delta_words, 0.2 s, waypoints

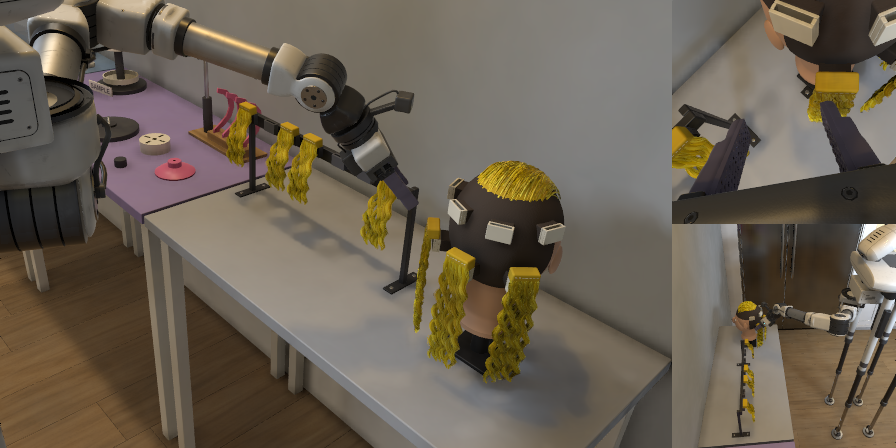R 135 470 925, 63 77 9, 13 0 -99, 59. Base. Camera 739, 3 50 86, 100 -6 0

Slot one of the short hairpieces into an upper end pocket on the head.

R left 6 up 4 away 28 tipnear 1 ccw 9 tipleft 4 B500500500
